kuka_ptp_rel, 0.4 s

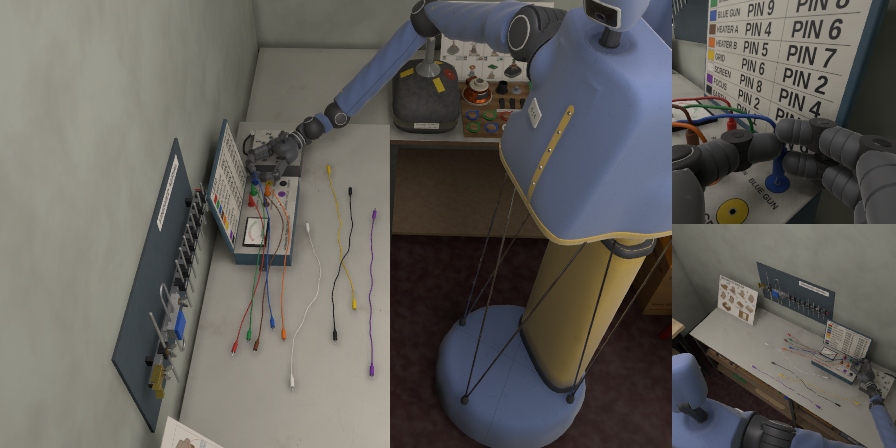R joints 17 65 -56 85 23 21 152, 818 -506 903, 87 49 -11, 49 -87 3, 0, tips 0 -13 160, 15 2 160, -15 10 161. Torso joints 866. Base. Camera 898 1048 2503, -14 -62 -77, -97 24 -2

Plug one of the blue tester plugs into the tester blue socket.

PTP_REL {A1 -0.18, A2 -0.79, A3 0.02, A4 -1.14, A5 0.07, A6 0.67, A7 -0.24}
